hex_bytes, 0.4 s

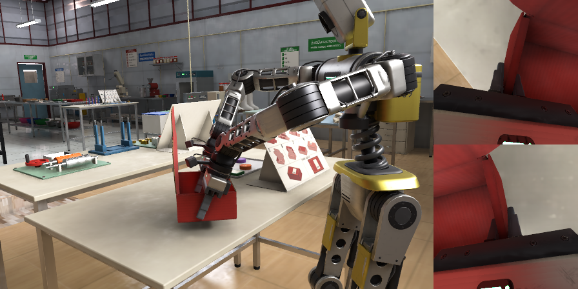R -77 365 1185, -40 92 -4, -9 0 100, 9. L -56 363 940, -40 91 -4, -10 0 99, 9. Base. Camera 432, -1 18 98, 100 3 0

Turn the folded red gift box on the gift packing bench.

7258019D3800800800F5A72A7FE9E2800800800F64800800800
